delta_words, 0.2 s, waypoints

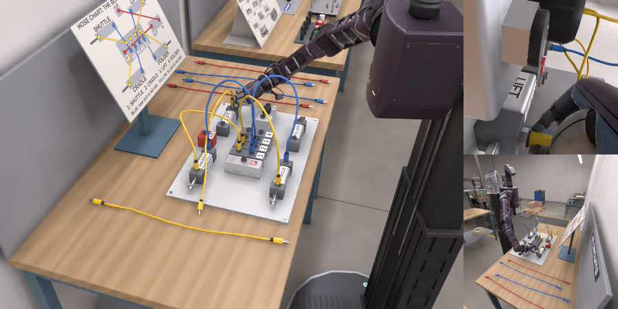R 5 910 1385, -84 52 16, -28 -17 -94, 3, tips 7 29 103, 13 52 107, 5 38 53, -9 36 47, -19 36 43. Base. Camera 1839, 0 64 77, 100 1 0

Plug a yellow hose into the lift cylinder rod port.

R right 1 up 1 near 1 tipaway 0 open 8t502492501i499506499m500500502r500500501l500500501 B500500500
